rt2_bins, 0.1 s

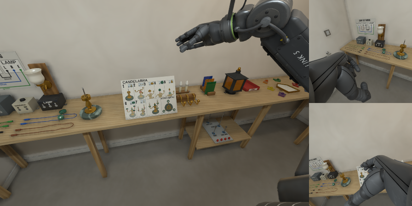R 482 -296 1416, 40 75 -52, 89 -45 3, 81, tips 13 -10 103, 18 89 104, 3 90 105, -11 90 102, -24 88 86. L 421 365 1269, 32 -43 -84, -81 -59 -1, 17, tips 14 -17 91, 14 -58 91, 5 -36 62, -8 -34 55, -18 -33 50. Base. Head -26 36. Camera 131 -38 1507, 73 -35 -58, -43 -90 0

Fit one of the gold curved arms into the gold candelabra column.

0 128 128 128 128 128 128 0 128 128 128 128 128 128 128 128 128 128 128 128 128 128 128 128 130 122 129 129 125 210 128 126 128 128 128 128 128 128 128 128 128 128 128 128 128 128 128 128 128 128
